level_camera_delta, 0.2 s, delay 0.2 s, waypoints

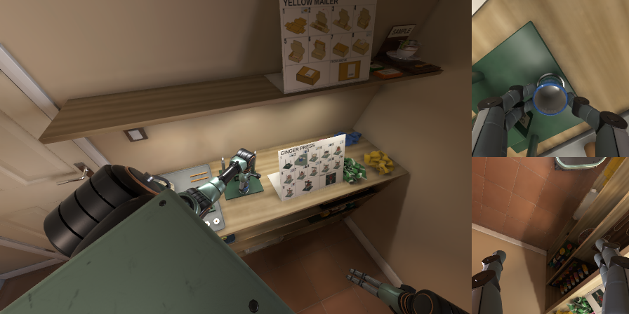R 446 670 17, 17 97 19, -75 0 66, 126, tips 0 -75 146, 12 74 147, -12 74 147. L 46 778 487, 2 100 1, -35 1 -94, 39, tips 0 29 145, 12 -27 147, -12 -26 146. Base. Head 41 48. Camera 1705, 0 74 67, 100 0 0

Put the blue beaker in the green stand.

R500499501 L499501501500500500486t500484495i500513497m500512497 B500500500 E499500
